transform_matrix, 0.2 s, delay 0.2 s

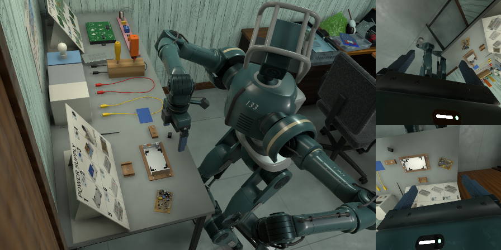R 413 58 329, 0 0 -100, 0 100 0, 110. L 354 423 250, 3 -38 -92, 43 -83 36, 110. Base. Camera 778 715 1129, -38 -60 -70, -90 42 12
right matrix: -1.000 0.001 0.000 0.413 0.001 1.000 0.001 0.058 0.000 0.001 -1.000 0.329; gripper: 0.110
left matrix: 0.904 0.427 0.029 0.354 0.405 -0.830 -0.383 0.423 -0.139 0.358 -0.923 0.250; gripper: 0.110
base: 0.000 0.000 0.000

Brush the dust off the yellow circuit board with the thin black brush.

right matrix: -1.000 0.001 0.000 0.413 0.001 1.000 0.000 0.058 0.000 0.000 -1.000 0.329
left matrix: 0.743 0.670 0.003 0.383 0.509 -0.561 -0.653 0.387 -0.435 0.486 -0.758 0.182
